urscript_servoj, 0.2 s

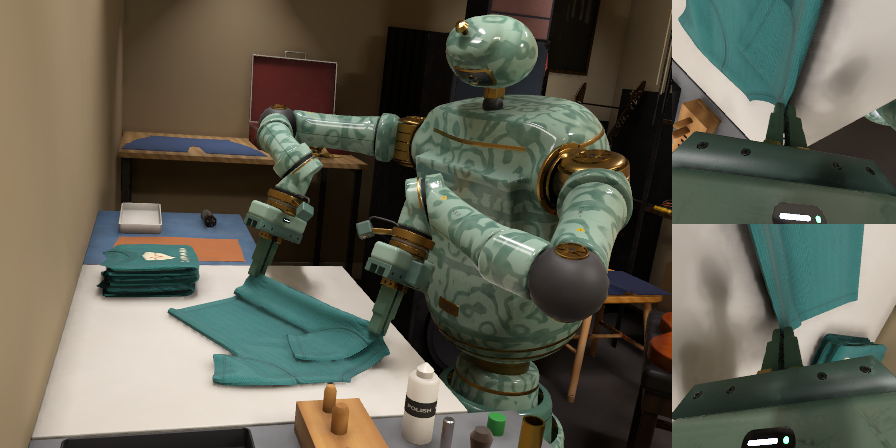R joints 106 43 -100 123 -141 87 -46, 509 -141 54, 36 9 -93, 89 25 37, 4. L joints 85 41 -81 138 105 -133 65, 429 157 56, 38 9 -92, -89 -24 -39, 4. Torso joints 213. Base. Camera 975 939 443, -49 -84 -24, -87 48 9
servoj([1.8427, 0.7534, -1.7525, 2.1443, -2.4542, 1.5232, -0.8090]) # right
rq_move(246) # right
servoj([1.4890, 0.7168, -1.4096, 2.4161, 1.8281, -2.3168, 1.1303]) # left
rq_move(246) # left
set_torso([0.213])
set_base([0.000, 0.000, 0.0000])

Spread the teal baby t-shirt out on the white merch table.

servoj([1.8232, 0.7684, -1.7687, 2.1822, -2.4751, 1.5275, -0.7850]) # right
rq_move(255) # right
servoj([1.4709, 0.7058, -1.4418, 2.4388, 1.8129, -2.3142, 1.1706]) # left
rq_move(254) # left
